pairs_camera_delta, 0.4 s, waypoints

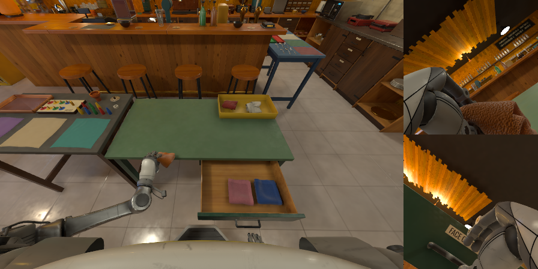R 234 502 646, 0 -51 86, 0 -86 -51, 30, tips 15 28 134, 25 74 135, 6 74 135, -11 75 131. L -231 121 719, 1 -23 97, 0 97 23, 9, tips 15 -32 136, 26 -57 136, 6 -58 136, -11 -53 132. Base. Head 0 50. Camera 1516, 0 -64 -77

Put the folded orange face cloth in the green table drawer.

R: position x=+0 y=+0 z=+0 grip=+1 thumb thumb_x=+0 thumb_y=+0 thumb_z=+0 index index_x=+0 index_y=-1 index_z=+0 middle middle_x=+0 middle_y=+0 middle_z=+0 ring ring_x=+0 ring_y=+1 ring_z=+0 | L: position x=+149 y=+41 z=-51 rotation rx=-8.5 ry=-0.3 rz=+0.3 grip=-9 thumb thumb_x=+3 thumb_y=-26 thumb_z=-8 index index_x=-3 index_y=+11 index_z=-5 middle middle_x=+0 middle_y=+7 middle_z=-3 ring ring_x=+0 ring_y=+2 ring_z=-1
